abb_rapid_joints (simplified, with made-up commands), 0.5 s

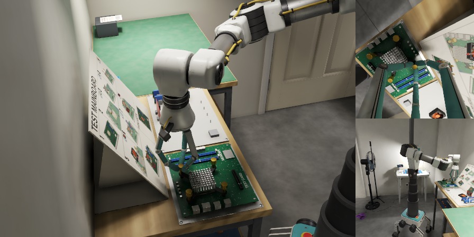R joints 72 -6 -85 88 71 -96 119, 472 227 55, 0 0 -100, 89 -45 0, 9, tips 0 -11 198, 11 2 198, -7 9 199. Torso joints 413. Camera 211 796 681, 33 -73 -60, -92 -38 -6
MoveAbsJ [72.2,-5.8,-84.7,88.1,71.3,-96.2,119.1], v10, fine, tool0;
g_MoveTo 9.2;
Set_thumb [0.0,-10.7,197.9];
Set_index [10.6,2.2,197.8];
Set_middle [-7.5,8.7,198.6];
Set_torso [413.4];

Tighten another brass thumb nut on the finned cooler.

MoveAbsJ [72.2,-5.6,-84.4,88.6,71.4,-96.6,127.5], v10, fine, tool0;
g_MoveTo 27.4;
Set_thumb [0.0,10.3,189.2];
Set_index [-23.5,2.2,183.8];
Set_middle [11.4,-24.2,182.7];
Set_torso [412.4];
